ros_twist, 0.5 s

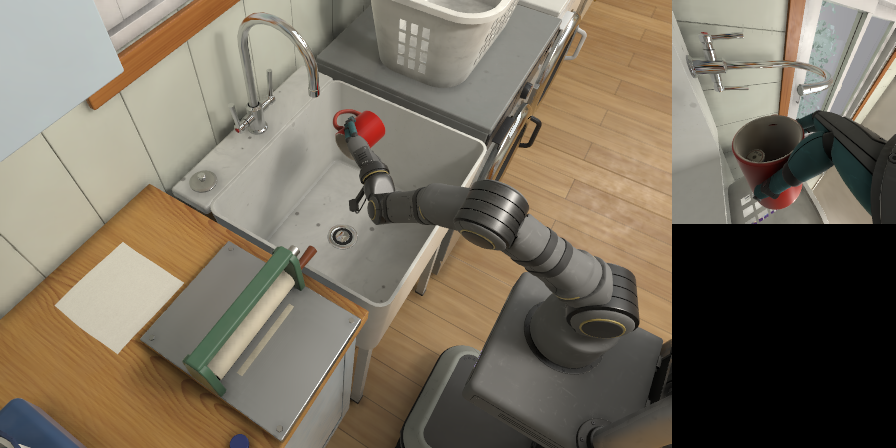R 631 -175 46, 42 -80 -43, 66 -6 75, 70, tips 11 -4 105, 18 80 107, 4 78 106. Camera 243 532 875, 30 -47 -83, -84 -54 0

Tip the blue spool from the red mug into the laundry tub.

twist: {linear: {x: 0.010, y: -0.011, z: -0.019}, angular: {x: -0.51, y: 0.42, z: -0.09}}
gripper: {position: 0.055}
thumb: {thumb_x: 0.003, thumb_y: 0.000, thumb_z: 0.002}
index: {index_x: 0.000, index_y: 0.000, index_z: 0.000}
middle: {middle_x: 0.000, middle_y: 0.000, middle_z: 0.000}
